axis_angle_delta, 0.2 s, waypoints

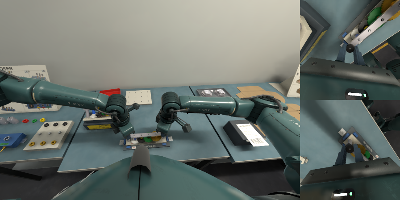R 348 -94 82, 0 0 -100, -85 53 0, 23. L 347 90 84, 0 0 -100, -83 -55 0, 23. Base. Camera 111 -6 541, 71 -5 -70, -7 -100 0

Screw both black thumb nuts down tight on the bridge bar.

right position: 0.0 0.0 0.0; rotation: 0.00 0.00 -1.00 28.0; gripper: 0.0
left position: 0.1 0.0 -0.1; rotation: 0.00 0.00 -1.00 17.0; gripper: 3.8
base: 0.0 0.0 0.0
